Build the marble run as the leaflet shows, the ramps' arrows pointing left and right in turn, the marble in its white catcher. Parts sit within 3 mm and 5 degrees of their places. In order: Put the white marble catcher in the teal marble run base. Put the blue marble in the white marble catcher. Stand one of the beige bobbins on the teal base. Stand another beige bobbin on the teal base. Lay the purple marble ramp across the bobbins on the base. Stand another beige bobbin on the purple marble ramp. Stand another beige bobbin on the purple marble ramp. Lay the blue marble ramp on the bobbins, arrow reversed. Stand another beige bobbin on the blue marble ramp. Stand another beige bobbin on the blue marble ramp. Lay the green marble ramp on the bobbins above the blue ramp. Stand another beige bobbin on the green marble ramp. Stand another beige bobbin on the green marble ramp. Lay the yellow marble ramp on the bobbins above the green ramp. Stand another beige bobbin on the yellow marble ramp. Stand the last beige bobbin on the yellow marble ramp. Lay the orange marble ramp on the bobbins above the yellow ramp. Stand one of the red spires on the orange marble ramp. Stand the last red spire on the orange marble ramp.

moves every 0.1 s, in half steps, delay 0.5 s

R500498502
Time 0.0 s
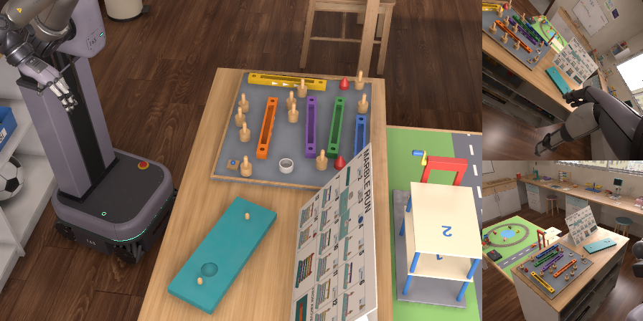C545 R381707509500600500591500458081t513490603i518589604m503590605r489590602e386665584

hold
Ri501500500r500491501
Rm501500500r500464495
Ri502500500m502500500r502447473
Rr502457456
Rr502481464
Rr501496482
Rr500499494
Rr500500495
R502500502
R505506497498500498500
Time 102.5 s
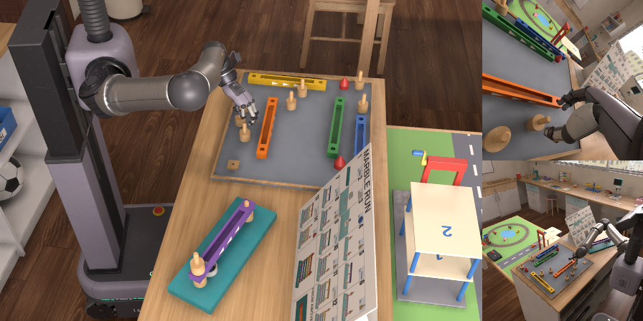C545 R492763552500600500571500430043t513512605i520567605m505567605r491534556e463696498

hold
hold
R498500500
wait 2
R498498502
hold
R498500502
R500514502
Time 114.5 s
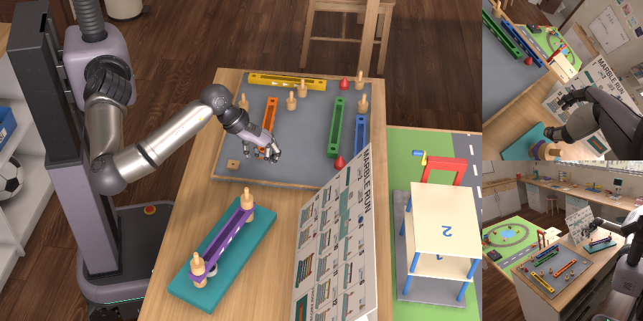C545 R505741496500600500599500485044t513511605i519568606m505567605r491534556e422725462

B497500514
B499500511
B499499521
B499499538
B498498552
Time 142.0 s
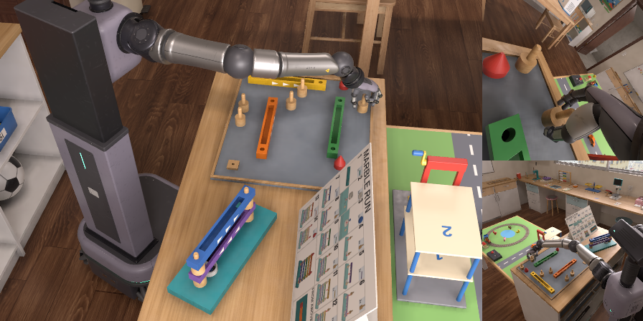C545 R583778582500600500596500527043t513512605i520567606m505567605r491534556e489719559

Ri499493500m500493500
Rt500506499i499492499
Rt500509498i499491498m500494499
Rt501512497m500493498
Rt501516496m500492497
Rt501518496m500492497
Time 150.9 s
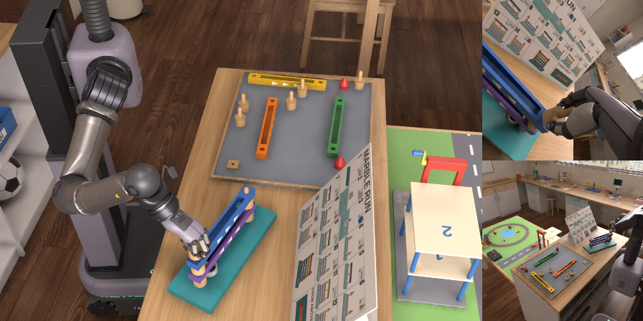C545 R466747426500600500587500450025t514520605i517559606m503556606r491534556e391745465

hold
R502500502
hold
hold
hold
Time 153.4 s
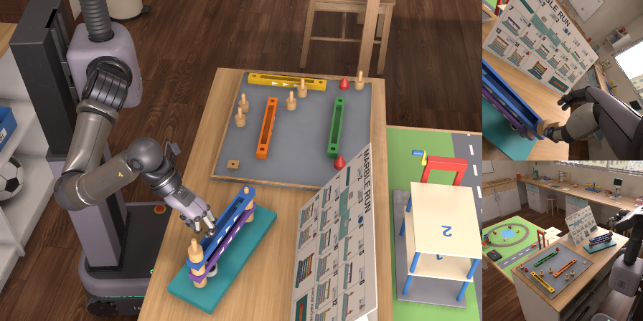C545 R470734437500600500586500448043t513511605i520567605m505567605r491534556e395738462

R548520656502508500500
R542520657502508500500
R536520658502508500500
R527522660502508498500
R521522661502508498500
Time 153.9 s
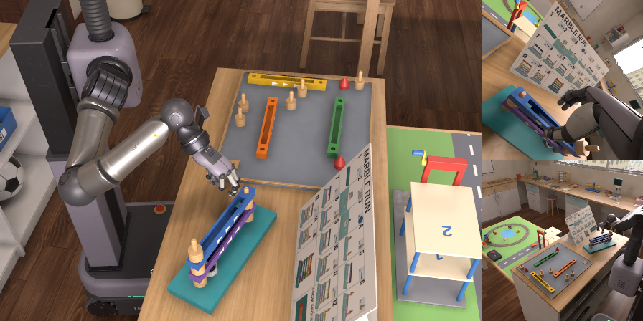C545 R483737469500600499582500443043t513511605i520567605m505567605r491534556e401730460

R515522662500508498500
R507520661500508500500
R500520662500508500500
R497520661502508500500
R492520663502508500500
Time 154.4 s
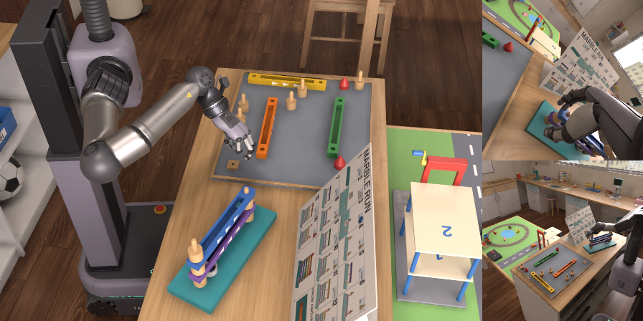C545 R490742503500600500579500438043t513511605i520567605m505567605r491534556e420709462

R491520661502508500500e601454640
R489522656502508500500e590472644
R490526640e574490633
R489530618500504498500e555498614
R491536582e539510585
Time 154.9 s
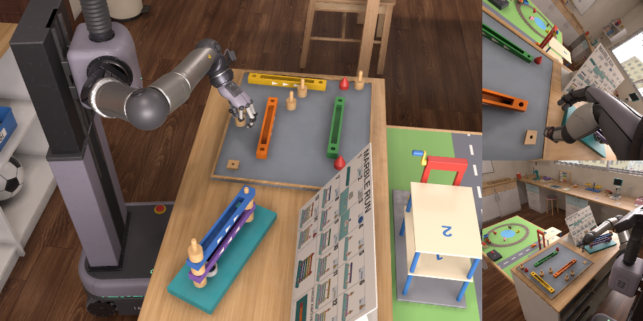C545 R490747537500600499575500434043t513511605i520567605m505567605r491534556e447688484

R494540552500502500500
R498532524
R498524510
hold
hold
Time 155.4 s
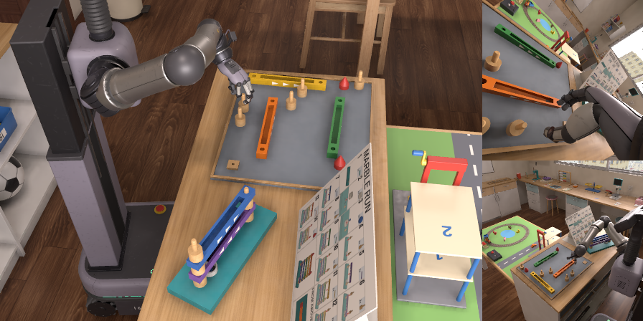C545 R488753565500600499572500430043t513511605i520567605m505567605r491534556e462685511

hold
hold
R500514502
R499532504
R499554504
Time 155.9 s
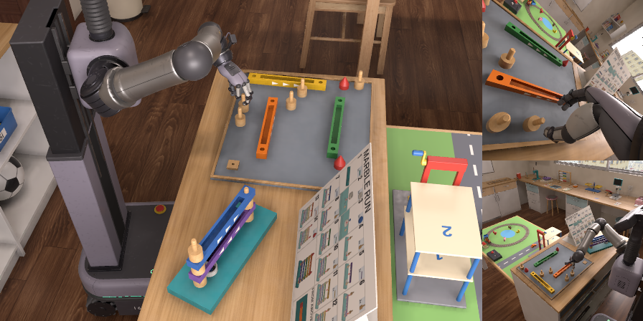C545 R488758569500600500571500430043t513511605i520567605m505567605r491534556e464687515

R497564504e518532513
R498570502e520540515
R498570502
R500558502
R500544502
R500524502
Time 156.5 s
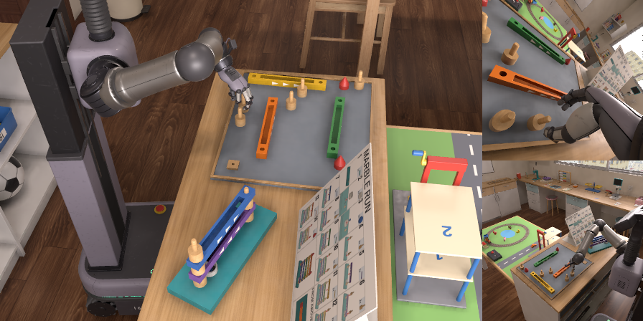C545 R488766569500600500571500430043t513511605i520567605m505567605r491534556e466691517

R498512500
hold
hold
hold
Rt501507500i498494500m498494500
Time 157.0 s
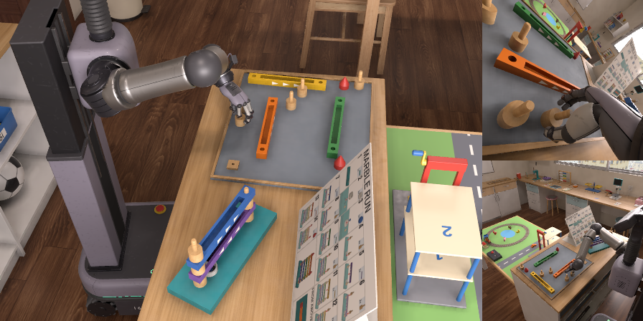C545 R488777569499600500572500430043t513511605i520567605m505567605r491534556e469697520

Rt501512500i498492501m498492501
Ri498492500m499492500
Ri499493500m500493500
Rt501505499i500492499
Rt501508499i500491499m500493499
Rt501512497m500491497
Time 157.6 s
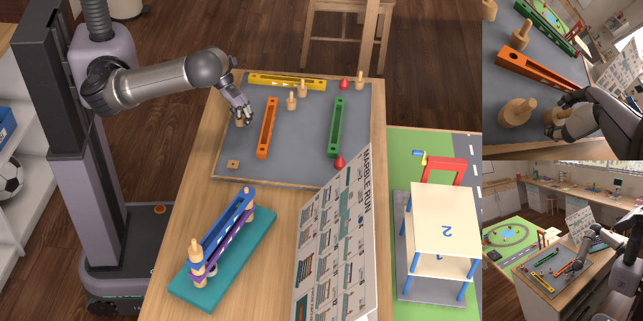C545 R488778569500600500572500430033t513517605i518562606m504562606r491534556e469697520

Rt501515496m500490496
Rt501517496
Rt500519495
hold
hold
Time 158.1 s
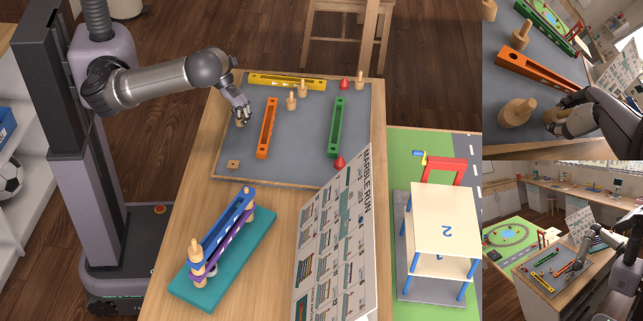C545 R488778569500600500572500430026t514519605i518557606m503556606r491534556e469697520

R500482502
R500462502
R498434502e485468479
R496416497e480462474
R498410488e476462462
R501414468500496500500
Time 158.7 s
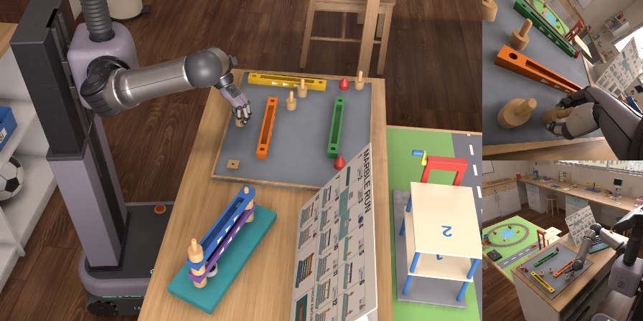C545 R488778569500600500572500430025t515520605i518558606m503556606r491534556e469697520

R503426432500492500500
R505436395500486500500
R505448367500484500500e420498352
R505458353500480500500e402522341
R506464347500480500500e387544344
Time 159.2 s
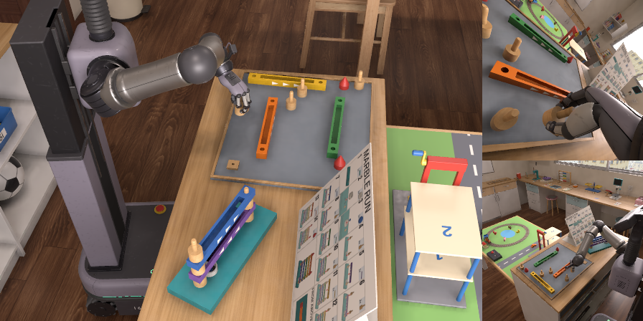C545 R488763568500600500572500430025t515520605i518558606m503556606r491534556e465689514

R506466347500480500500e373562356
R504466347498480500500e368582376
R504466347498480500500
R506466347498480500500
R506466347498480500500
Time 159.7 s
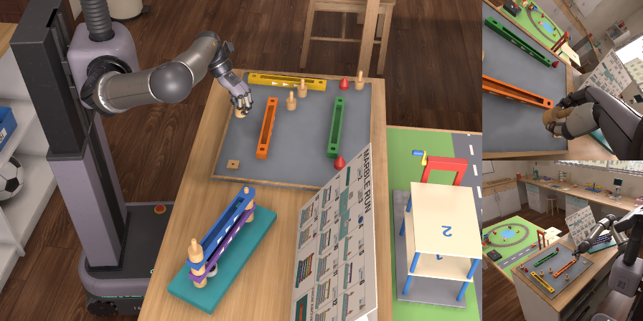C545 R490750543500600500579501439025t515520605i518558606m503556606r491534556e447689483

R506468349498480500500
R505468355498482500500
R504474371498484500500
R505480389498486500500
R505492418498488500500
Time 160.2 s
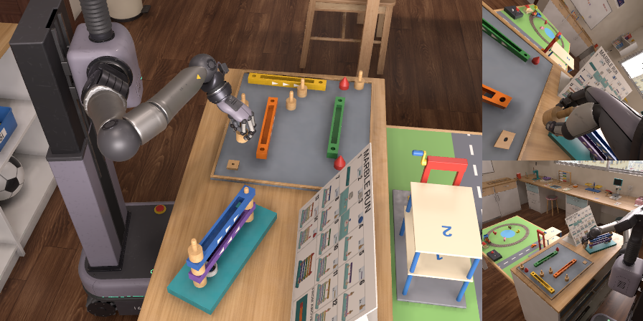C545 R491743509500600501587500451025t515520605i518558606m503556606r491534556e419709462

R504500440498492500500
R501512466
R501520484500498500500
hold
R500508502
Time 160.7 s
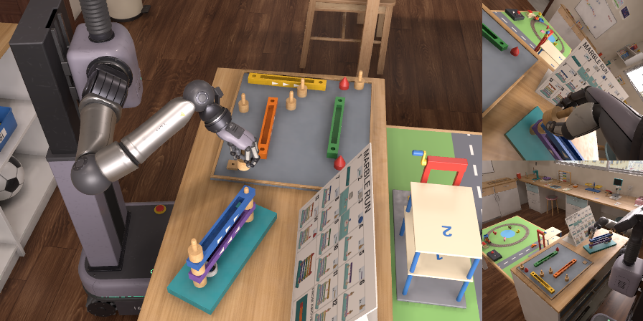C545 R493737480500600501593500463025t515520605i518558606m503556606r491534556e408724459

hold
hold
hold
R504510503
R506520501
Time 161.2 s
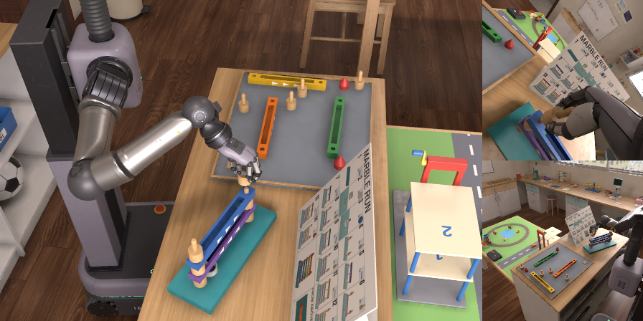C545 R493740474500600501594500466025t515520605i518558606m503556606r491534556e406727459

R506524501
R504518501
hold
hold
R500500502
hold
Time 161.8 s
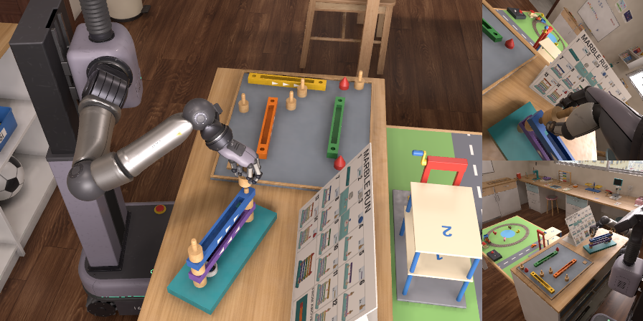C545 R494742474500600501594500466025t515520605i518558606m503556606r491534556e405728459

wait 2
R500500502
R498504502
R498508502
R500510502
R500512502
R500512502
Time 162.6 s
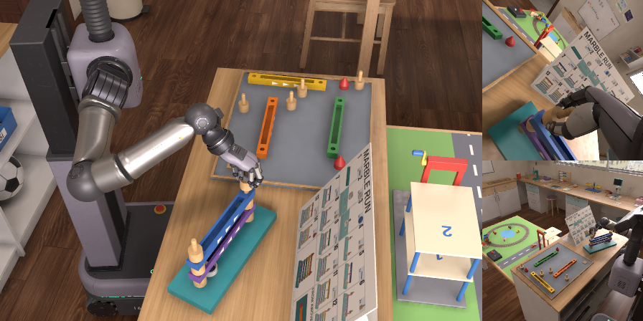C545 R494744474500600501594500466025t515520605i518558606m503556606r491534556e405728459

R500514502
R500514502
R500514502
hold
hold
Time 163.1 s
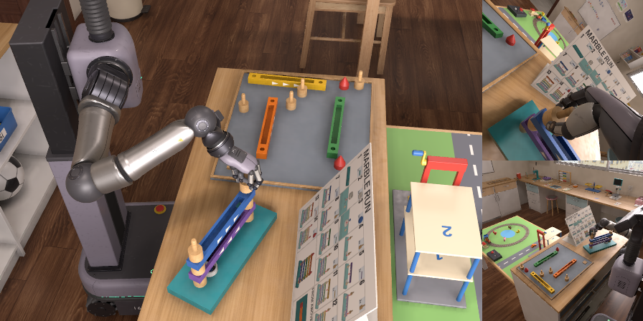C545 R494747474500600501594500466025t515520605i518558606m503556606r491534556e404729459

hold
R502502502t498503500i500494499m501500500
Rt499501500i500498500m501500500
Rt500499500i500501500m499500500
Rt501499500i500503500m499501500
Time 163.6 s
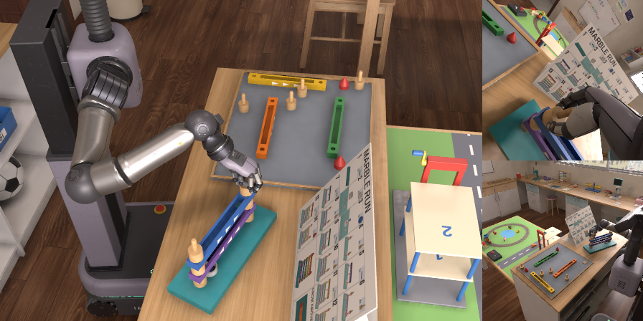C545 R494749474501600501594500466025t514520605i518558606m503556606r491534556e404730459

Rt501498500i499504500m499503500
R500496502t500497500i499504500m500504500
R500482502t499492499i500509499m501509500
R500462502t499495499i502507499m502508500
R501438504i502504499
R505424509t499500500m502502500
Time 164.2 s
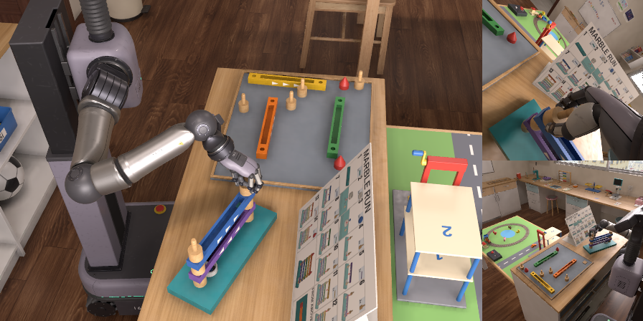C545 R494749474500600501594500466029t514517605i518560606m502558606r491534556e404730459

R520430527500498500500i501499500
R538448551
R562480581500496500500m500500499
R579506604500496500500
R589524617500494500500
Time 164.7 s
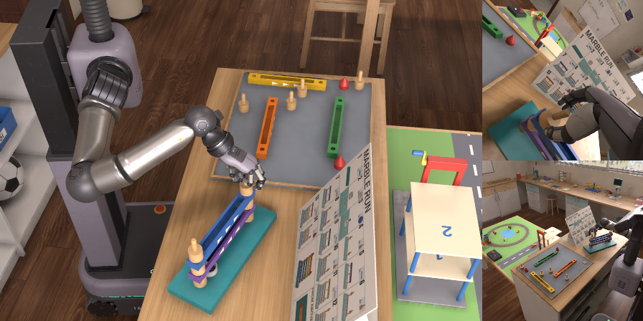C545 R494742474500600501594500466044t514511604i519568605m504567606r491534556e406726459

R592532622500494500500
R592536624500494500500e607428555
R592538624500494498500
R592538624500494498500
R592536622500494498500
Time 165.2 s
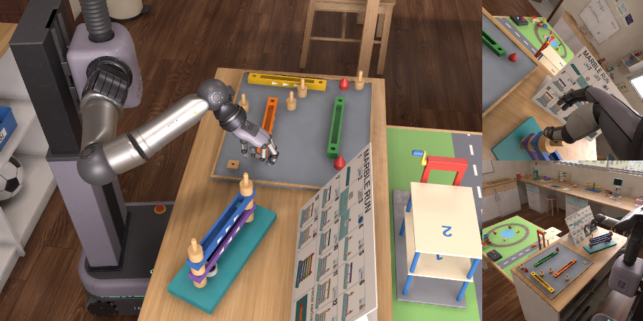C545 R505736488500600501595500468043t513511605i520567606m505567605r491534556e420709462

R592536622500494498500
R592536624500494498500e603498605
R594536624500494498500e597512613
R592536622500494498500e590526620
R590536620500494498500e579534626
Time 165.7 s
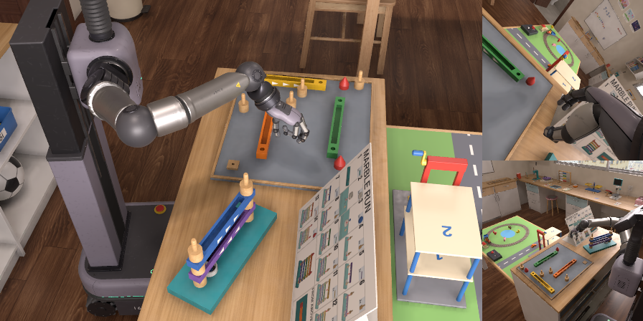C545 R525744514500600500596500472043t513511605i520567606m505567605r491534556e444695477

R587538617500494498500e570546633
R577538603500494498500e555550626
R565540587e540556616
R545542560e525552585
R527542537500498498500
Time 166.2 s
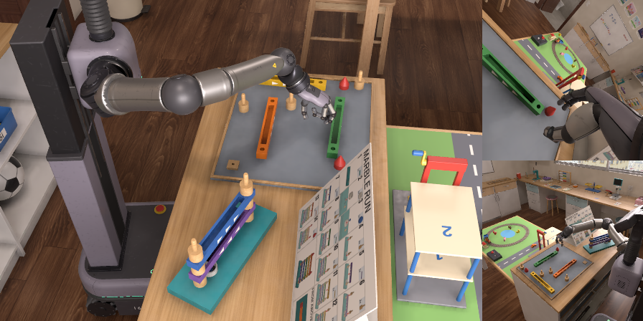C545 R545752540499600500597501476043t513511605i520567606m505567605r491534556e464697502

R511534518
R505522507
R500512502
hold
hold
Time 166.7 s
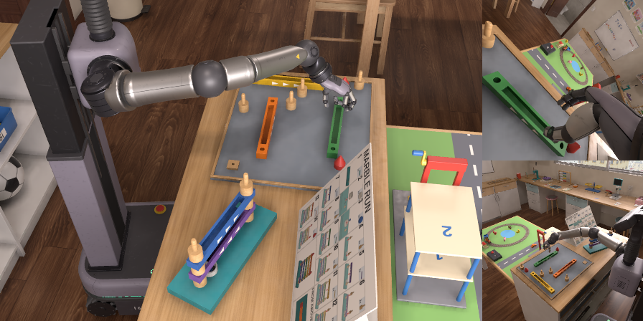C545 R559761559499600500598501479043t513511605i520567606m505567605r491534556e473708525

hold
hold
hold
hold
R498496502
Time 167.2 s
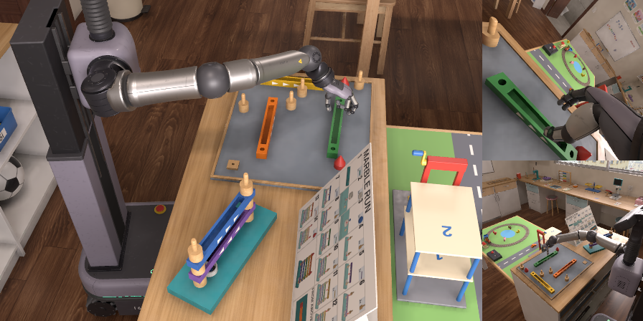C545 R561765561500600500598500479043t513511605i520567606m505567605r491534556e473710526

R496496499
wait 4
R497514504
R497534504
R497556504
R498566502
R498560502
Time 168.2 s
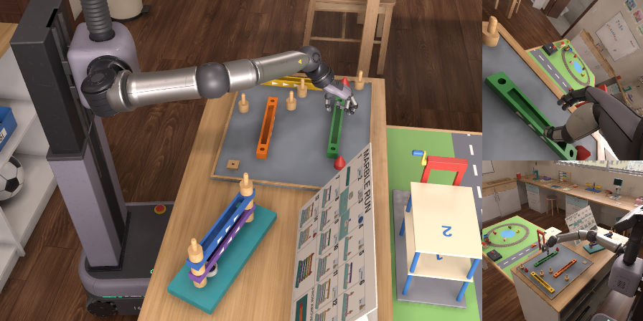C545 R560765560500600500598500479043t513511605i520567606m505567605r491534556e473710526

R498548502
R500526500
R498512500
hold
hold
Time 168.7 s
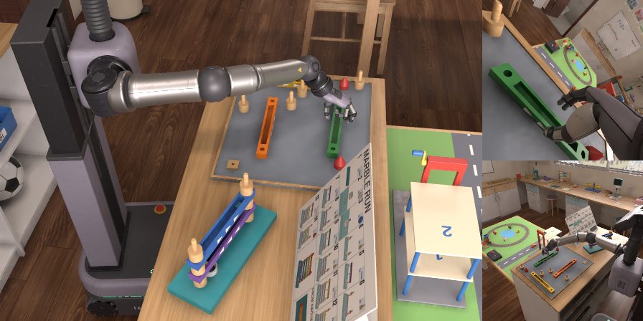C545 R560776561500600500598500480043t513511605i520567606m505567605r491534556e474715527

hold
Rt501507500i498494500m498494501
Rt501513500i498492500m498493501
Ri498492500m499492501
Ri499492500m500492500
Rt501509499i499491499m500492499
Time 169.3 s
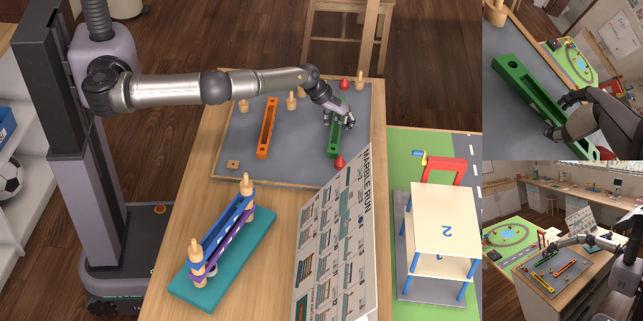C545 R560780561500600500598500479043t513511605i520567606m505567605r491534556e474717528

Rt501512498i500491499m500490498
Rt501516496i500491498
Rt501517496
Rt501518496
Rt500520495
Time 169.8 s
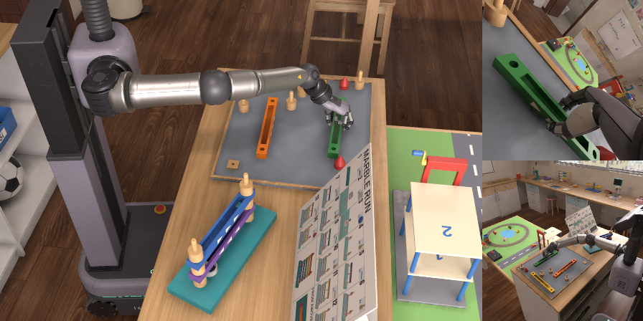C545 R560779561500600500598500479026t514520605i518558606m503559606r491534556e474717528

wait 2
R498482502
R498462502
R500432502e497472491
R496412499e498464488
R491406482500502500500
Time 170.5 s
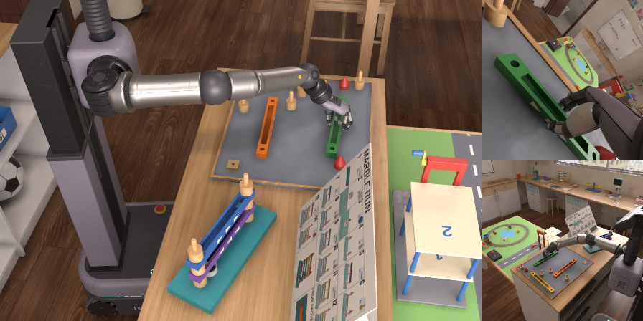C545 R560779561500600500598500479025t514520606i518558606m503558607r491534556e474717528

R480412460
R465424426500506500500
R452436393500508500500
R442446369500508500500e449452372
R437454360500508502500e440466371
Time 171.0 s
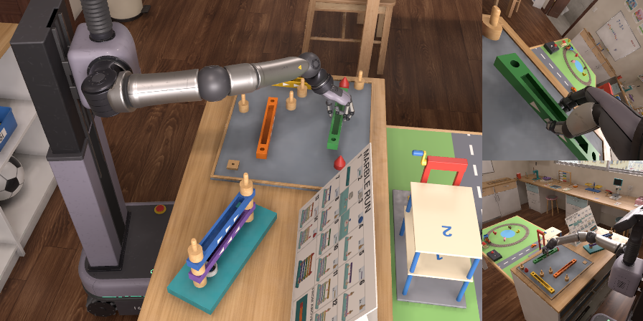C545 R560766560500600500598500479025t514521606i518558606m503558607r491534556e473710525

R436458358500510502500e430478378
R433460360500510500500e423482386
R429460361500510500500e418492394
R424458364500510500500e409500398
R418458367500510502500e404512406
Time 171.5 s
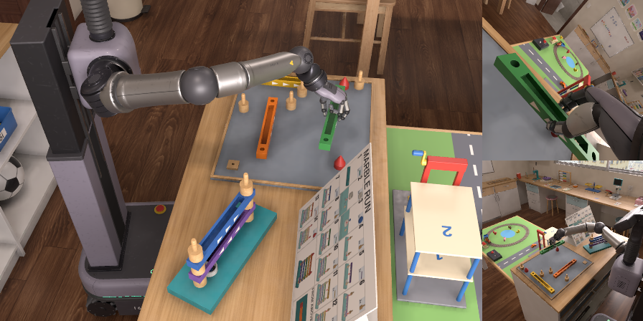C545 R551753537500600500597500474025t514521606i518558606m503558607r491534556e465698502

R411460370500510502500
R406460376498510502500
R402458381498510500500
R395458386500508500500
R390460387500508502500
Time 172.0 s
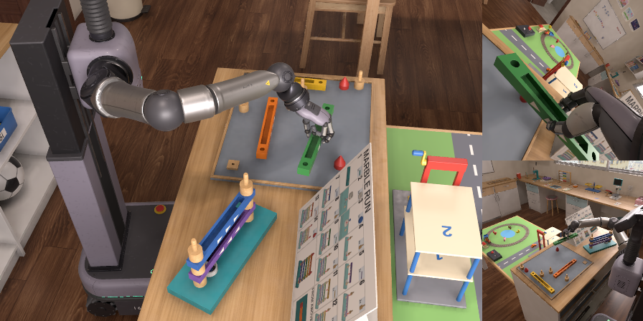C545 R536744507501600501594500467025t514521606i518558606m503558607r491534556e446697478

R385460393500510502500
R385460397500510502500
R384460401498510502500
R386462403498510502500
R396468413500508502500
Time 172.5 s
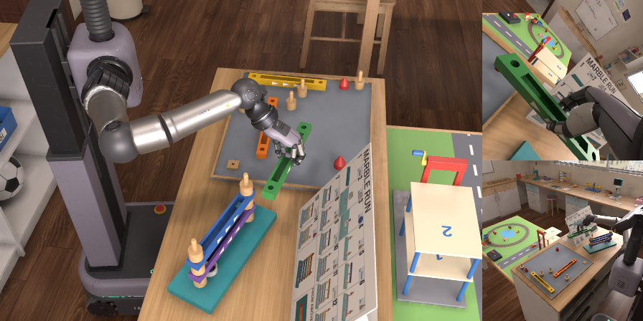C545 R514736480501600500592499461025t514521606i518558606m503558607r491534556e423707463

R411476425500508502500e459548502
R432486445e467530503
R452496460
R471508477
R485520490
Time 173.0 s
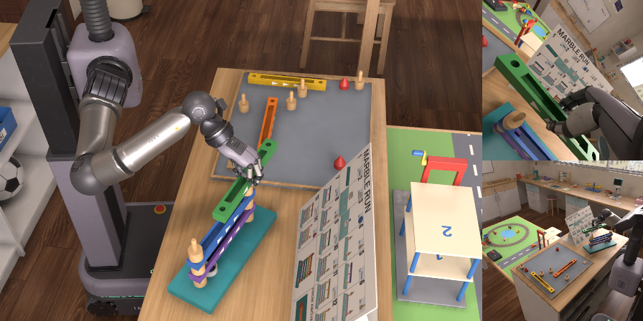C545 R490728459501600500589499454025t514521606i518558606m503558607r491534556e406726459

R496516497
R500508500500502500500
hold
hold
hold
